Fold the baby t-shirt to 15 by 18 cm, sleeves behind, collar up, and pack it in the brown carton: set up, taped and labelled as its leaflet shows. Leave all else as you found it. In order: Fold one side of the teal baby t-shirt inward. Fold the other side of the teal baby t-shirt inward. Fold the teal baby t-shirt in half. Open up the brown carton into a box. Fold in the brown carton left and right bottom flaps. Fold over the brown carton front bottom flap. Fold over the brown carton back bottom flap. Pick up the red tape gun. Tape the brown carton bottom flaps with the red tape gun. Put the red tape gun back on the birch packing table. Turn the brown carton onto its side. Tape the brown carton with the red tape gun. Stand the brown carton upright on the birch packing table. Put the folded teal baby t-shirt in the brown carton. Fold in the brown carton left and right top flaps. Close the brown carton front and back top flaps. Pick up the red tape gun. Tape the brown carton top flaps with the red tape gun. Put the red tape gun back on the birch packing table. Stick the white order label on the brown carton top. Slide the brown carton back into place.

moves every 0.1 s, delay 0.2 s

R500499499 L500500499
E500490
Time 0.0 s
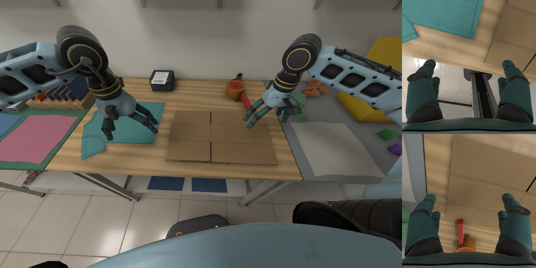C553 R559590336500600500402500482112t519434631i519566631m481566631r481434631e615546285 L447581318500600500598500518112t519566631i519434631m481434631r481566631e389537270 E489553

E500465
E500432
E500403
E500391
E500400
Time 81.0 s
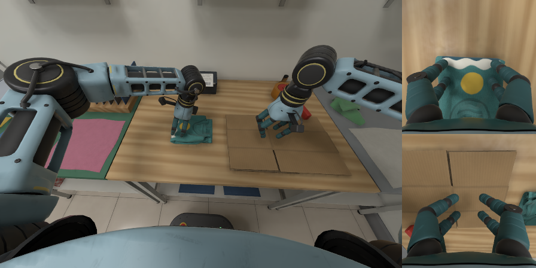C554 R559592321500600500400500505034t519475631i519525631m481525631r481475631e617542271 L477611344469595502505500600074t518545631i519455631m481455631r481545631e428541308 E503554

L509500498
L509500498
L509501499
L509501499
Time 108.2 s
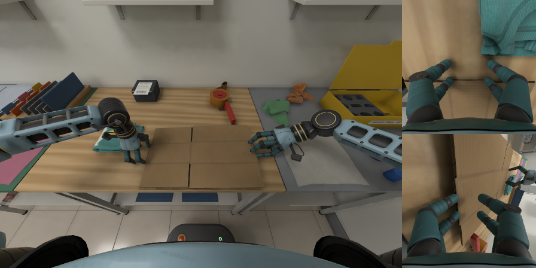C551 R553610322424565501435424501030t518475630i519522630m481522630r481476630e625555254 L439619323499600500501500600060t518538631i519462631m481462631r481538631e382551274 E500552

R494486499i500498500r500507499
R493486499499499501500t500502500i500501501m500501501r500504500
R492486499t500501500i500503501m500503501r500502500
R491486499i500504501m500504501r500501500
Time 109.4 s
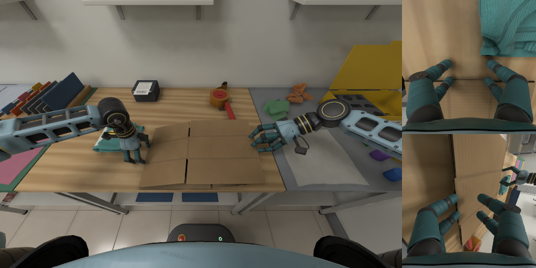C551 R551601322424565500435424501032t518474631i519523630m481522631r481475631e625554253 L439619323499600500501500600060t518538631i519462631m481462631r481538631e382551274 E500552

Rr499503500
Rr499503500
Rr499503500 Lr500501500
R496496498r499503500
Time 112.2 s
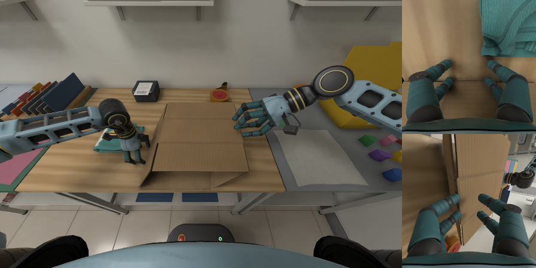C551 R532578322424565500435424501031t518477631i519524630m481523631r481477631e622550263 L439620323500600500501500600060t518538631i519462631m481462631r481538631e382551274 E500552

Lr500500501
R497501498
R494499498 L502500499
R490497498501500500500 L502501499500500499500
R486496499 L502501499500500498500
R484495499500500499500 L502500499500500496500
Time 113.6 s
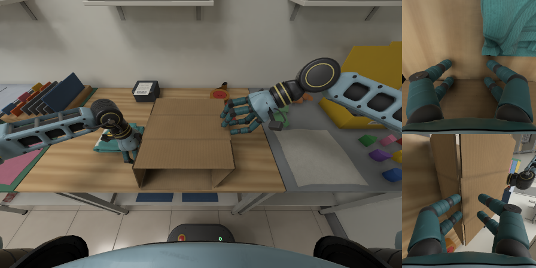C551 R521575322427568501432427500030t518477631i519524630m481523631r481478630e618548272 L439620323511599500501500600060t518538631i519462631m481462631r481538631e380552270 E500552

R482503498500500497500 L498498499500500490500
R483504499500500497500 L498498498500500489500
R483504499500500496500 L498499499500500489500
R483505499500500496500 L498498499500500489500
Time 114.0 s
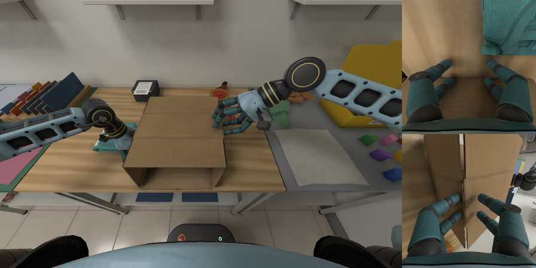C551 R515576322429571501429429500030t518477631i519523630m481523631r481477631e615546276 L439618323521598500501500600060t518538631i519462631m481462631r481538631e378552266 E500552

R483505499500500496500 L498498499500500489500m500500501r500500499
R486505499 L498498499500500490500
R491503499501500498500
Lr500501500
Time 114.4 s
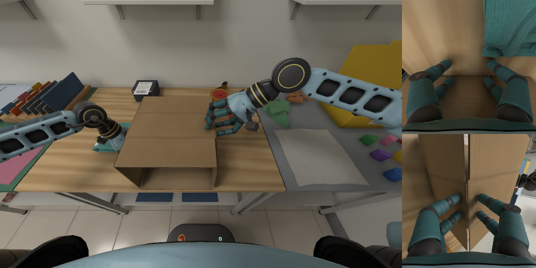C551 R510578322433574500426433501030t518477631i519523630m481522631r481477631e611545281 L439618323533595500501500600060t518538631i519462631m481462631r481538631e376553262 E500552

hold
hold
hold
hold
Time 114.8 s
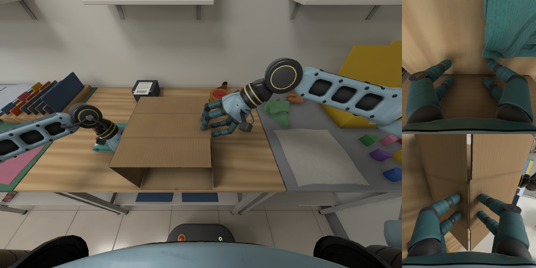C551 R507578322434575501425434500030t518477631i519523631m481523631r481477631e609544283 L439618323538593499501500600060t518538631i519462631m481462631r481538631e376553260 E500552

L501499500r500500501
L502499500
hold
Lm500500499
L502499499
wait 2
R496502499500500499500 L501498499500500496500
R492503499500500498500 L500497499500500493500
R489503499 L498496499500500491500r500500499
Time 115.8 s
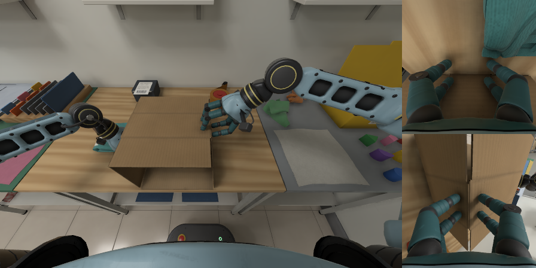C551 R507578322434575501425434500030t518477631i519524631m481523631r481477631e610544283 L439618323538593500501500600060t518538631i519462631m481462631r481538632e376553260 E500552

R487503499500500497500 L497496499500500491500
R487503499500500497500 L497496499500500491500
R487503499500500497500 L497496499500500490500
R487503499500500497500 L497496499500500490500
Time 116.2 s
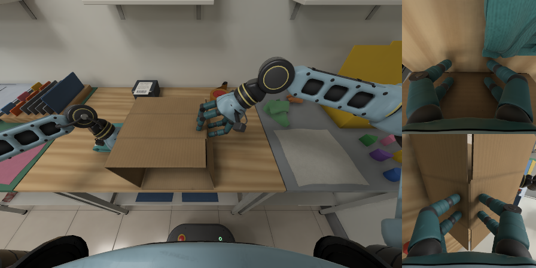C551 R504579322436577501423436500031t518477631i519524631m481524631r481477631e607543286 L438617323546589499501500600060t518538631i519462631m481462631r481538631e375553258 E500552

R488503499500500497500 L496496500500499490500m500500501
R488503498500500497500e486493510 L497496500500499491500
R488503498500500497500 L497496499500500491500r500501500
R488503499500500497500 L496496499500500490500
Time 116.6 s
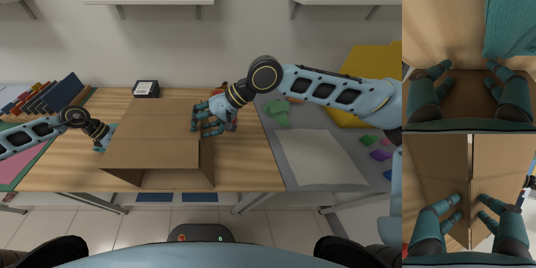C551 R500580322439579501421439500031t518477631i519524631m481524631r481477631e603542289 L437615323556583499501500600060t518538631i519462631m481462631r481538631e375553256 E500552

R488503499500500497500 L495496499500500490500
R488504499 L495496499500500491500
R488504498 L495496499501500491500r500500501
R489505499 L495496499501500492500
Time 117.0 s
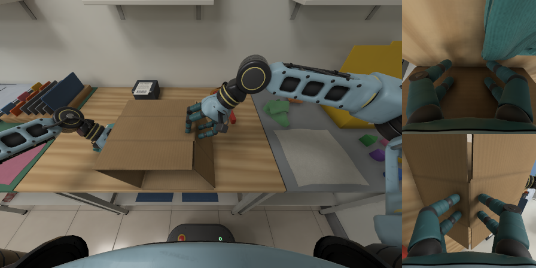C551 R495581322442581500419442500031t518476631i519524631m481524631r481477631e599540292 L436615323565576499501500600060t518538631i519462631m481462632r481538631e374554254 E500552

R490505499 L495496499500500492500
R493504499t500499500i500501500m500501500r500499500 L496497499500500494500m500501499
hold
hold
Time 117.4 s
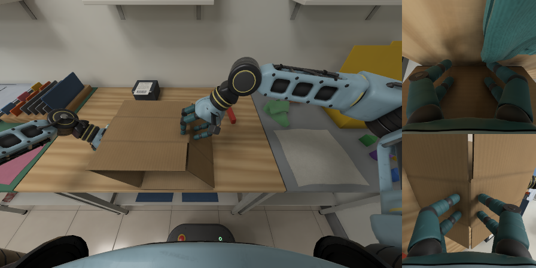C551 R492583322442582500418442500030t518476631i519523631m481523631r481477631e595540294 L434613323571570499501500600060t518538631i519462631m481462632r481538632e374554252 E500552

hold
hold
Lm500499500r500499499
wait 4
R502500499
hold
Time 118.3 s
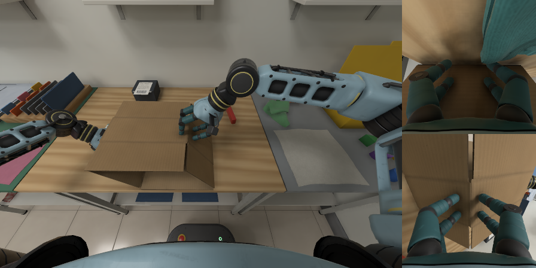C551 R491583322442582500418442500032t518476631i519524631m481524631r481476631e595540295 L434613323573569500501500600060t518538631i519462631m481462631r481538631e374554252 E500552

R502500499 Lm500499501
hold
hold
Lr500501501
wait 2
Lm500500499
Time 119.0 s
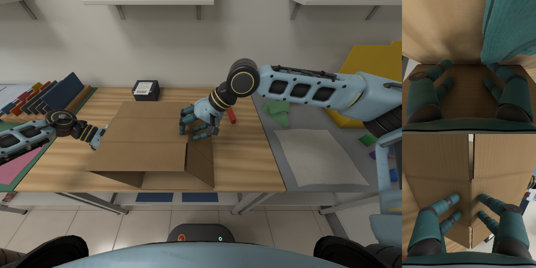C551 R491583322442582500418442500032t518476631i519524631m481524631r481476631e595540295 L434613323573569500501500600060t518538631i519462631m481461632r481538631e374554252 E500552

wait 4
Lr500500499
hold
hold
R506497499 Lm500500501
R511495499
R515493499500500501500 Lm500501501
R516493499500500502500 Lm500501500
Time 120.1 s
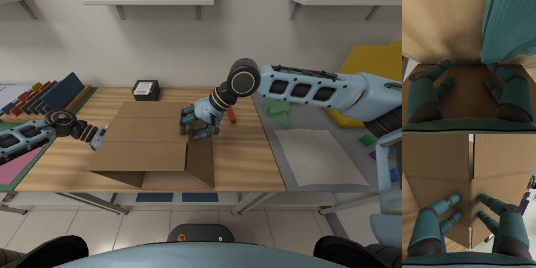C551 R492583322442582500418442500032t518476631i519524631m481524631r481476631e595540295 L434613323573569500501500600060t518538631i519462631m481462631r481538631e374554252 E500552

R517494499500500503500i500501500m500501500r500499500
R517495499500500503500
R518496499500500504500
R518496499500500504500e516502487 Lm500499500
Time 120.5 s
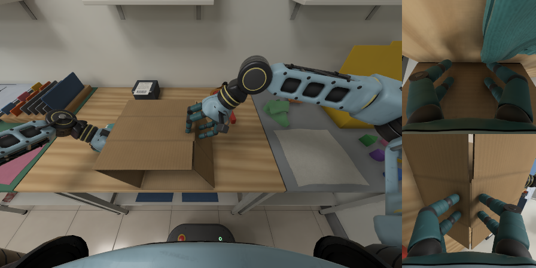C551 R497581322440580501420440500033t518476631i519525631m481524631r481476631e599541292 L434613323573568500501500600060t518538631i519462631m481463631r481538631e374554252 E500552

R519497499500500504500
R518498499500500504500
R513499499
Ri500499501
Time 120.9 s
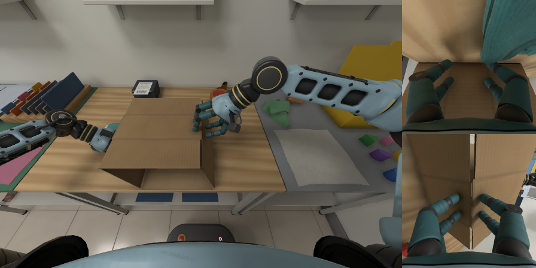C551 R502579322437578501422437500034t518476631i519525631m481525631r481475631e605542288 L434613323573568500501500600060t518538631i519462631m481462631r481538631e374554252 E500552

Rm500499501
hold
hold
R503499499i500498500m500498500
R506498499
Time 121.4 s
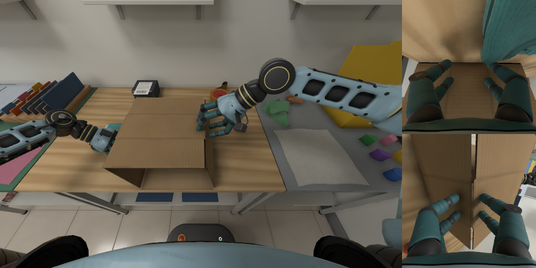C551 R505579322435576501424435500034t518476631i519526632m481526632r481475631e608543285 L434613323573569500501500600060t518538631i519462631m481462631r481538631e374554252 E500552

R510496499i500497499
R513495499m500498499
R514495499m500498499
R515495499i500499500
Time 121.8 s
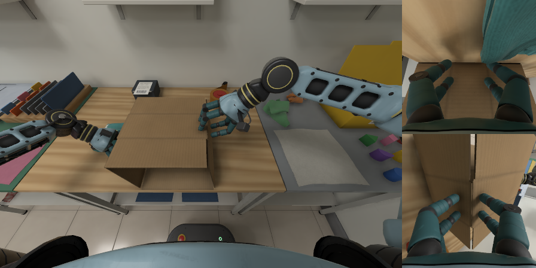C551 R507578322435576501424435500033t518476631i519525631m481525632r481475631e608543284 L434613323573569500501500600060t518538631i519462631m481462631r481538631e374554252 E500552

R516495499t500499500i500501500m500501500
R516495499
R516495499
R515496499
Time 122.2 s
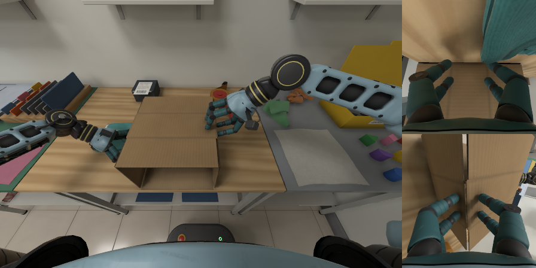C551 R511577322435576501424435500033t518475631i519524631m481524631r481475631e611544281 L434613323573569500501500600060t518538631i519462631m481462631r481538631e374554252 E500552

R513497499
R511497499
hold
R504499499
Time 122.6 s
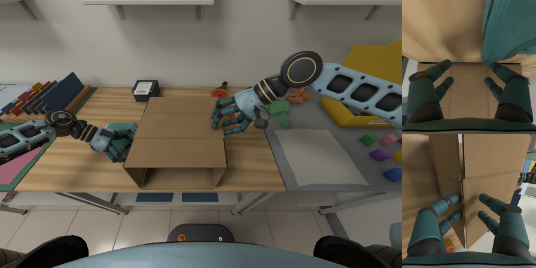C551 R516576322435576501424435500034t518475631i519525631m481525631r481475631e613544278 L434613323573569500501500600060t518538631i519462631m481462631r481538631e374554252 E500552

hold
hold
R494505499500500501500
R488510499500500503500
R484511499
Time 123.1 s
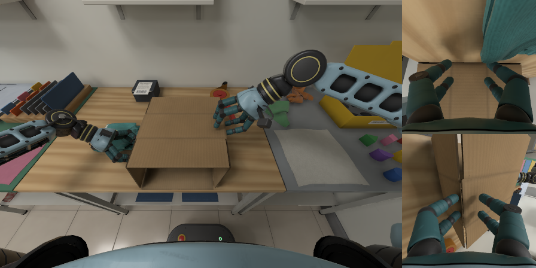C551 R517575322435576501424435500034t518475631i519525631m481525631r481475631e614544277 L434613323573569500501500600060t518538631i519462631m481462631r481538631e374554252 E500552

R484507499500500501500
R484503499
R484501499500500498500e488494513
R484501499e489494512
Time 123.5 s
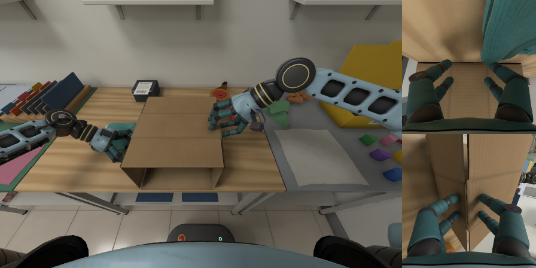C551 R513578322434575500425434501034t518475631i519525631m481525631r481475631e613545280 L434613323573569500501500600060t518538631i519462631m481462631r481538631e374554252 E500552

R484501499500500498500r500500501e488492512
R484501499500500498500i500498500m500498500e488494512 L496497499500500498500
R484501499500500497500t501501500 L491495499500500496500
R484501499500500497500i500497500m500497500 L484492499500500493500
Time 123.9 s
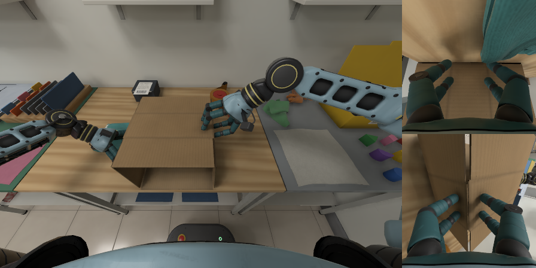C551 R508579323435576500424435500036t518474631i519527631m481527631r481475631e609544284 L434613323573569500501500600060t518538631i519462631m481462631r481538631e374554252 E500552

R484502499500500496500 L480490499500500491500
R484502499500500496500t500501500m500497500 L476488499500500489500
R485503499501500496500i500497499m500497499 L474486498500500487500
R485503499501500497500m500496499r500501499 L473484499500500486500
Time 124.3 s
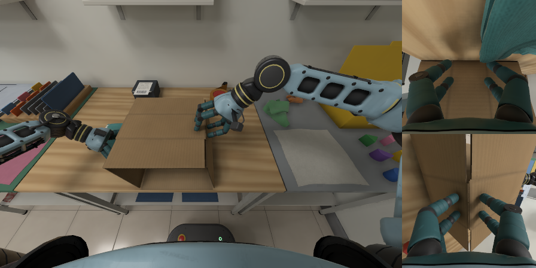C551 R503579322438578500422438501035t519475631i519526631m481526632r481474632e605542288 L430611323577564499501500600060t518538631i519462631m481462631r481538631e373554251 E500552

R485504499501500497500 L474482499500500484500
R485504499500500496500 L476482499500500483500
R485505499500500496500i500498500 L477482499500500483500
R485505499500500495500 L478482499500500483500
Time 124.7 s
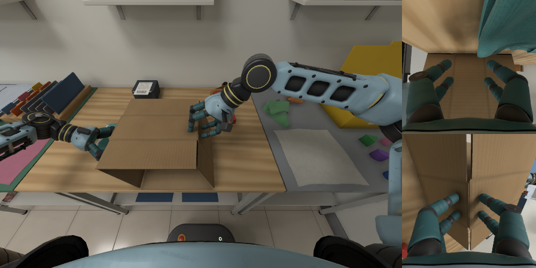C551 R497580323441581500419441500033t519475631i519525631m481525631r481474631e600541291 L421606323586552499501500600060t518538631i519462631m481462631r481538631e373554250 E500552

R485506499500500496500 L479482499500500483500
R485506499500500495500t499501500i500499500m500499500 L481482499500500483500
R486507499500500496500 L482482499500500483500
R486507499500500495500 L484482500500500483500
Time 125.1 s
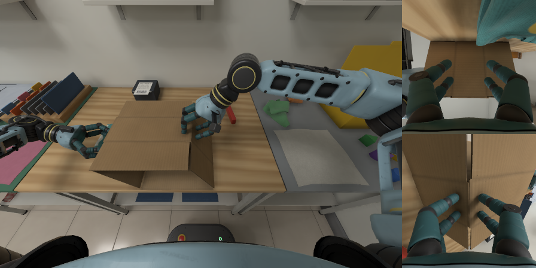C551 R492582323446584500416446500033t519475631i519524631m481524631r481475631e594539295 L414600323594534499501500600060t518538631i519462631m481462631r481538631e374555252 E500552

R486507499501500495500i500501500m500501500e480493508 L486483499500500484500
R486508499501500495500e481493507 L489484499500500485500
R487508498501500496500t500500499 L492486499500500487500e503502510
R487509498500500496500i500501500m500501500 L494488499500501489500
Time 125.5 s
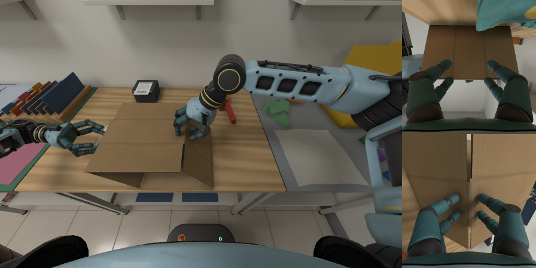C551 R488584323450587500413450500032t518475631i519524631m481524631r481475631e588538298 L408594323599516500500500600060t518538631i519462631m481462631r481538631e375557255 E500552

R488509499500500496500 L496489499500500492500
R492506499 L498493499500500495500
R496503499t501499500 L500496499500500497500
Rt501499501
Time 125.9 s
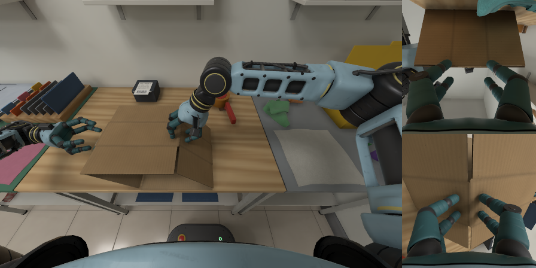C551 R483587322455589500411455500033t518476630i519525631m481525631r481475631e582536300 L405590323600503499501500600060t518538631i519462631m481462631r481538631e376557257 E500552

hold
R501500499500500500500
hold
Rr500500501
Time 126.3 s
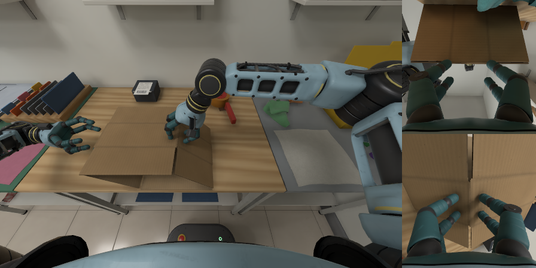C551 R482588323456590500410456500034t519475631i519525631m481525631r481475631e580536301 L405589323600500499501500600060t518538631i519462631m481462631r481538631e376558258 E500552

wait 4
Rr500499500
Rr500499499
hold
hold
R504497499500500501500
R507494499500501502500
R510491499500501503500
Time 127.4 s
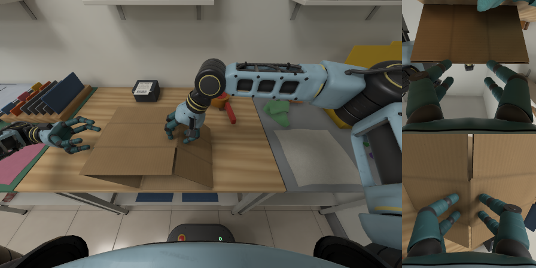C551 R482588322456590500410456500034t519474631i519525631m481525631r481475631e580536301 L405589323600500499501500600060t518538631i519462631m481462631r481538631e376558258 E500552

R513489499500501504500
R516487499500500505500
R518486499500500506500r500501500
R522486499500500507500
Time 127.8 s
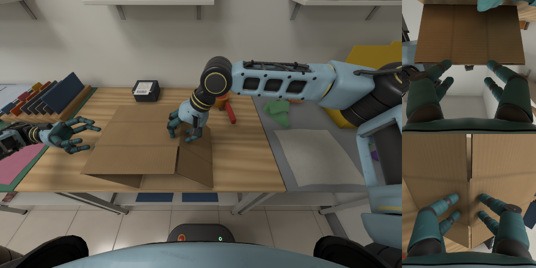C551 R484586322454589500411454501034t519474631i519525631m481525631r481474631e583536300 L405589323600500499501500600060t518538631i519462631m481462631r481538631e376558258 E500552

R524486499500500507500
R527486499500500507500
R528487499500500507500
R528488499500500507500e528506482
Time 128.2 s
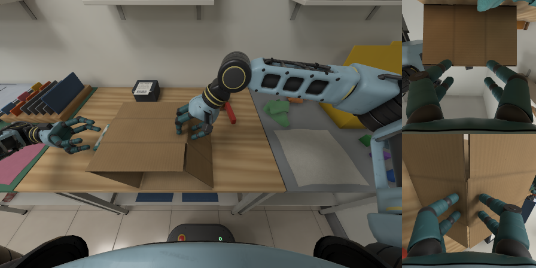C551 R491582323447585501415447501034t519474631i519525631m481525631r481475631e592538296 L405589323600500499501500600060t518538631i519462631m481462631r481538631e376558258 E500552

R529490499500500507500e526505481
R529491499500500507500
R530491499500500508500
R530493498500499508500
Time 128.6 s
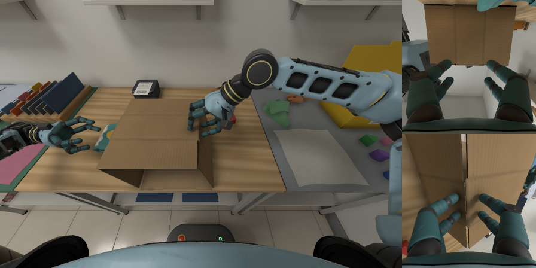C551 R499578322441581501419441501034t519474631i519525631m481525631r481475631e601540290 L405589323600500499501500600060t518538631i519462631m481462631r481538631e376558258 E500552

R531494498500499509500
R531495498500500509500
R531496499499500509500
R530497499499500509500
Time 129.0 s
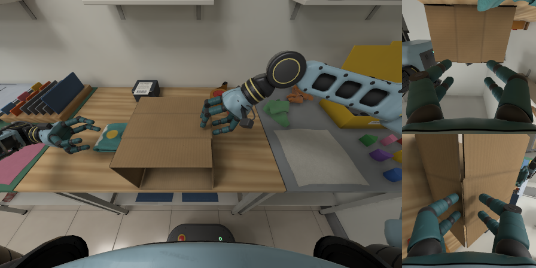C551 R508575322434575501425434500034t519474631i519525631m481525631r481475631e610543282 L405589323600500499501500600060t518538631i519462631m481462631r481538631e376558258 E500552

R530499499500500510500
R529501499500500511500
R527504499500500512500
R525506499500500512500
